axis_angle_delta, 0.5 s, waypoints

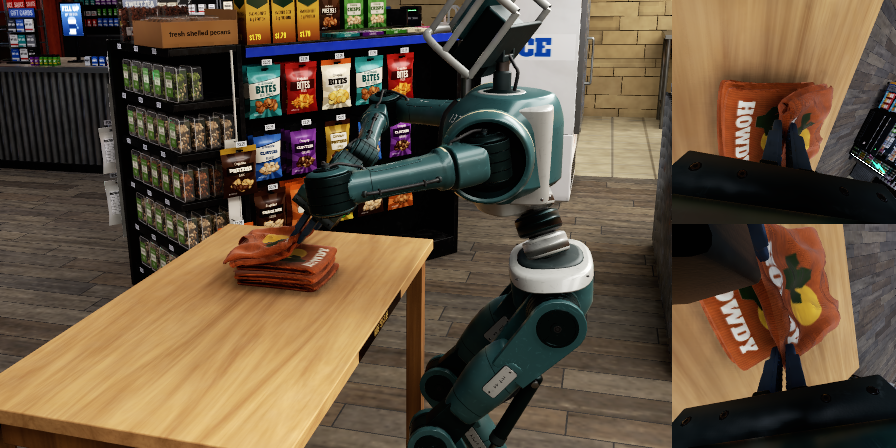R 463 -61 123, 57 0 -82, 81 -15 57, 6. L 476 54 125, 57 -8 -82, 81 -13 58, 7. Base. Camera 0 1754 688, 21 -93 -29, -98 -21 -2

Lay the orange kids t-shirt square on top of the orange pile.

right position: -1.9 0.2 -2.4; rotation: -0.31 0.33 0.89 0.1; gripper: 0.6
left position: -1.9 0.2 -2.4; gripper: 0.7
base: 0.0 0.0 0.0
